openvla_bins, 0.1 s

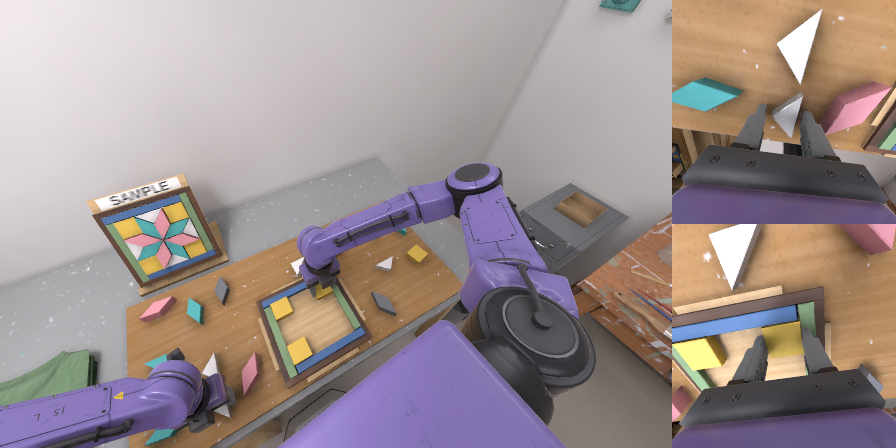R -42 180 726, 0 64 77, 88 -37 31, 48. L -260 398 553, 0 64 77, 88 -37 30, 48. Base. Camera 720, 0 -64 -77

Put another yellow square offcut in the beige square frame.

128 128 128 128 128 128 157 128 128 128 128 128 128 22 128 128 128
